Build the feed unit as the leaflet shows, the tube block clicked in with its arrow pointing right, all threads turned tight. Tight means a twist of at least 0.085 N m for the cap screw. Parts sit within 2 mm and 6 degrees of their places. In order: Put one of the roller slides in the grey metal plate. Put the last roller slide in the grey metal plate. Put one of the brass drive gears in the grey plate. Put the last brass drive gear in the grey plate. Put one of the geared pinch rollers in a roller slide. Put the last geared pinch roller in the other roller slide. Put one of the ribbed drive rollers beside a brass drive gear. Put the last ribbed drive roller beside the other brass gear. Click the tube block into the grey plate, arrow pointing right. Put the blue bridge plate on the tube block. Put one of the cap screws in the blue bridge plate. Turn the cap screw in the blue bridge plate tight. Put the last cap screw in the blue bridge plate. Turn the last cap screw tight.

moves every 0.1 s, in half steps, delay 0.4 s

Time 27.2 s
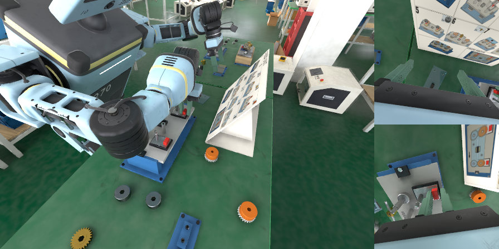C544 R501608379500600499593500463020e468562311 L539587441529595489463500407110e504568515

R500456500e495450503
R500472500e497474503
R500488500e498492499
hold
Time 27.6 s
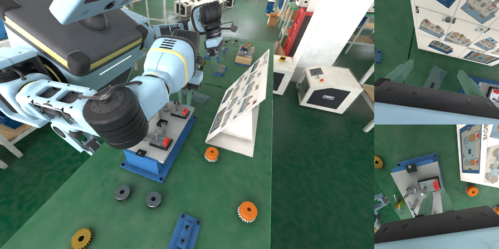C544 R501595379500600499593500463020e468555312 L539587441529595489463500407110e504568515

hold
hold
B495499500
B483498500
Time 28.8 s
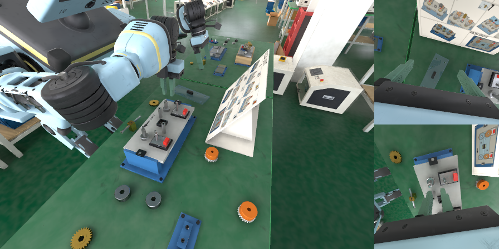C544 R484589384501600499593499463020e452548317 L522586446529595488463500407110e490568519

hold
hold
hold
hold
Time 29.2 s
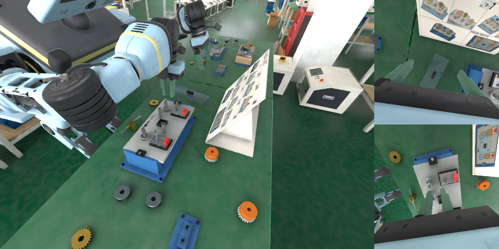C544 R485590384500600500593500463020e451548317 L524587446528595489463500407110e488568519

hold
R478510535505506497510
R460522568509512494522
R453526581510516491500
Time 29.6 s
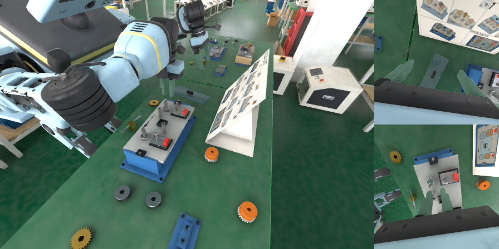C544 R485590384500600500593500463020e451548317 L523587446529595489463500407110e488568519

R453524581514516490521
R451524581516518490500
R452526579516520492510
R456536576516518492500
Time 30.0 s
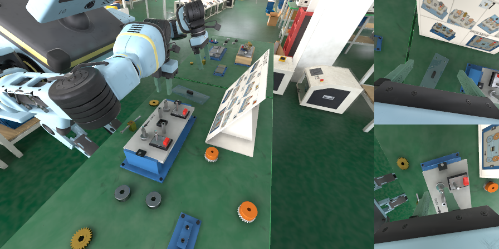C544 R479593394504600503590498457042e452549319 L523587446529595489463500407110e488568519

R459546571516518492504
R464560561517516493500
R470566551515516494500
R479554539513512495500
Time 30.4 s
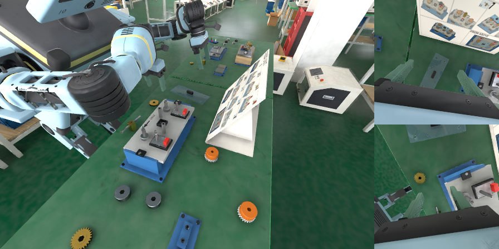C544 R469599411513598513583497444066e455551327 L523587446529595489463500407110e488568519

R484538527510508497500
R491524513
R499514502
R502506499
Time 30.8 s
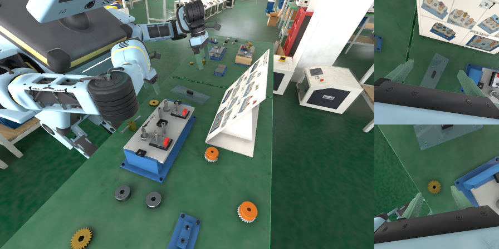C544 R462612424520596521575499434070e458558335 L523587446529595489463500407110e488568519

R500502500
hold
R500500500
hold
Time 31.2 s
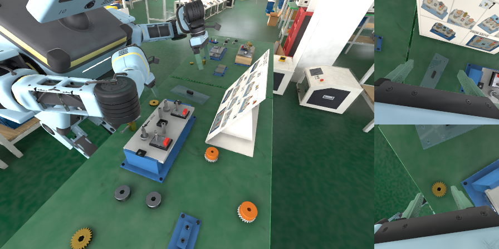C544 R461617427522595524574500433070e458562338 L523587446529595489463500407110e488568519

hold
R504530499497520503500
R506558498496536507500
R504562501496536507500e502528524
R504556499495530505500e501524520
R502540499497516503500e500516516
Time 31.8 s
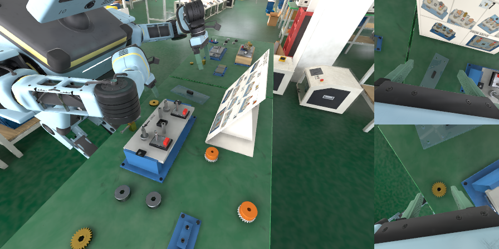C544 R461617427522595523572500431070e458563338 L523587446529595489463500407110e488568519

R502522499498504501467e500508506
hold
hold
hold
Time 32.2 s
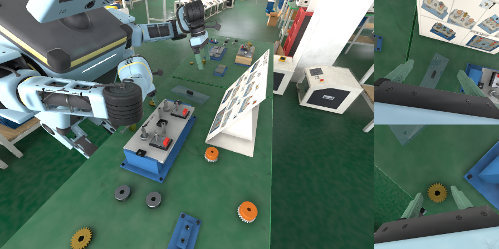C544 R462631426522597514553500415070e459569343 L523587446529595489463500407110e488568519

hold
hold
R499468498
R502436493
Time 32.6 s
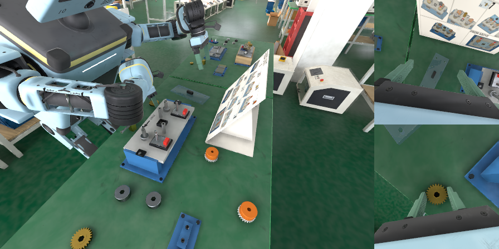C544 R462632426522597514553500415050e459570344 L523587446529595489463500407110e488568519

R512422476
R524422457
R531424444500502500500
R532426440
R532430442498502499500
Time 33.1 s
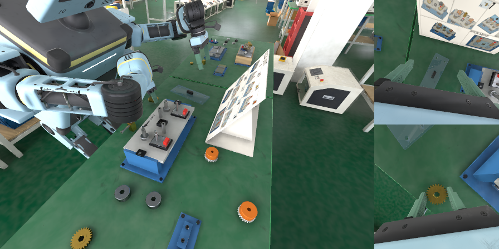C544 R462623425522597514553500415050e459566342 L523587446529595489463500407110e488568519

R534428439
R532430442
R534434439
R538458430
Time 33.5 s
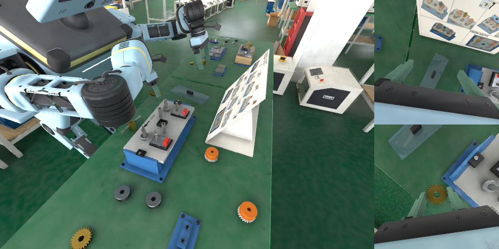C544 R469606413522597514552500415050e457558331 L523587446529595489463500407110e488568519

R539488428500502500500
R532508440
R523518461
R512516482
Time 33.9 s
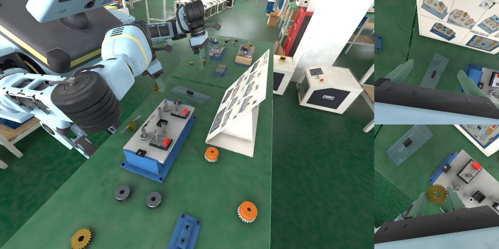C544 R476592399522597513552500415050e452551319 L523587446529595489463500407110e488568519

R503510495
R498506501
hold
R500502500
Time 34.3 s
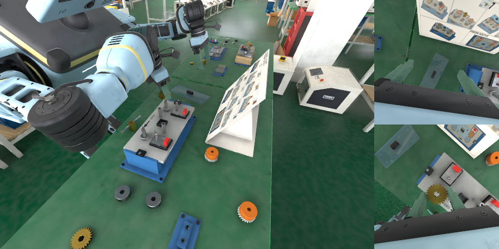C544 R482594388522597513551500414050e447553309 L523587446529595489463500407110e488568519

hold
hold
R500498500
hold
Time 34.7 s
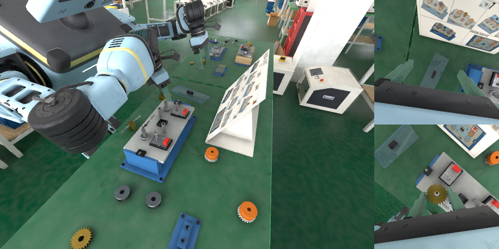C544 R482595387523597513551500414050e447554308 L523587446529595489463500407110e488568519

hold
R500500500
R502502499498502501500
R502506499e501492504
R501510502500500500500
R498516501
R500520500
R500516500
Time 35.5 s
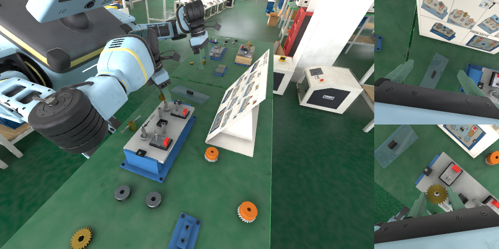C544 R482595387522597512551499414050e447554309 L523587446529595489463500407110e488568519

R500512500
R500510500
R500506500
hold
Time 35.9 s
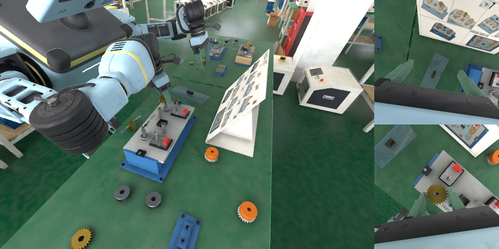C544 R482599387522597512551499414050e447555308 L523587446529595489463500407110e488568519

hold
R500516500
R500532500
R500530500
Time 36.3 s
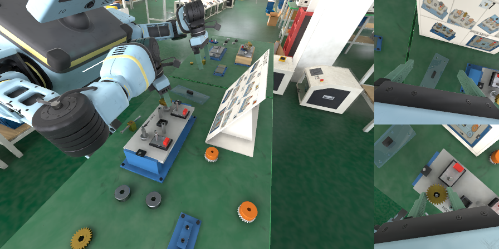C544 R482601388522597512551499414050e447556308 L523587446529595489463500407110e488568519

R500518500
R500512500
R500508500
hold
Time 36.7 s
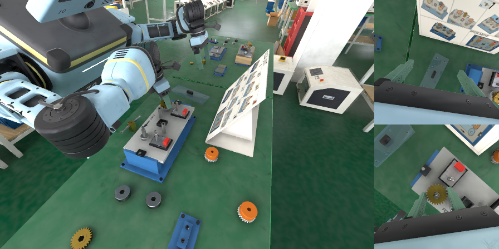C544 R482605387522597512551499414050e447559308 L523587446529595489463500407110e488568519

hold
R500502500500500500510
R500502500500500500508
hold
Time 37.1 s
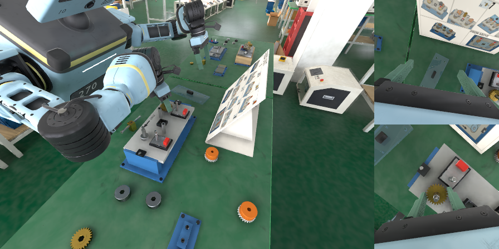C544 R482608387522597512551499414050e447560308 L523587446529595489463500407110e488568519

hold
R500484500
R499458498
R494442485500504500500
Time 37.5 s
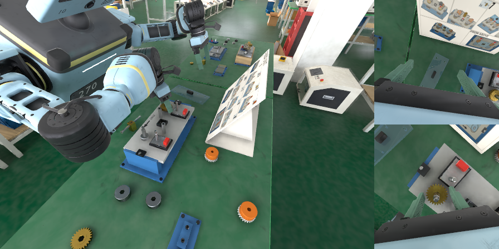C544 R482608387522597512551499414059e447561308 L523587446529595489463500407110e488568519

R483440459499512502500
R472452431499520504503
R465474414499526504500
R461490405499530504500e438490427
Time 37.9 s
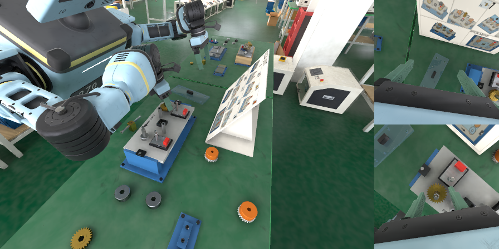C544 R482604387522597512551499414058e447558308 L523587446529595489463500407110e488568519

R460494401499532502500
R459492399499532502503
R458494402499530504500
R458494402499530502500
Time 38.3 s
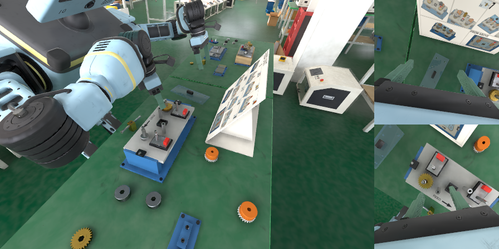C544 R476594374522597509538500408061e439553298 L523587446529595489463500407110e488568519

R460494401499530502500e410502447
R460494403499532502503e405500455
R460494403499532502500e403502461
R460492401498530501500
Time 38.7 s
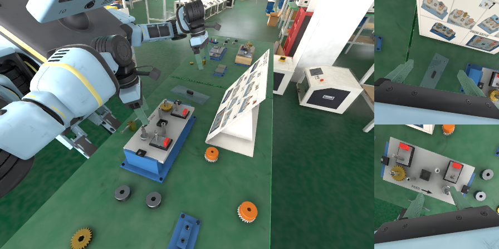C544 R467592352522598504515500401064e422553283 L523587446529595488463500407110e488568519

R460492401498530501500
R460494401498532501503
R460498401498532499500
R461514407498532499500
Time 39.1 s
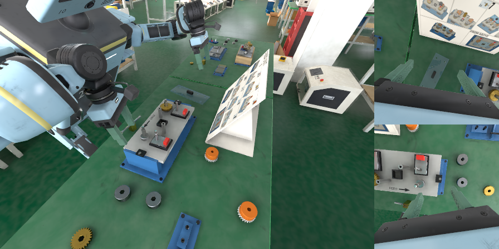C544 R457591331521598498491500400067e401554272 L523587446529595488463500407110e488568519

R465538414498532499500
R469556421499530498500
R470566425499530496500
R471568427497530497500
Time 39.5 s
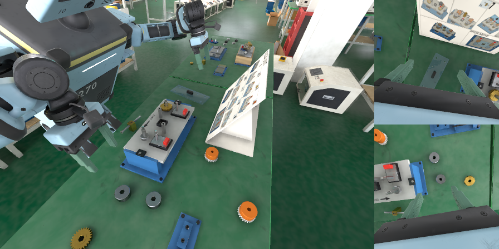C544 R448589309520598493468499405070e379556268 L523587446529595489463500407110e488568519

R469568428497530497500
R473558437499526496500
R481544451499520496500
R489528472499512498500
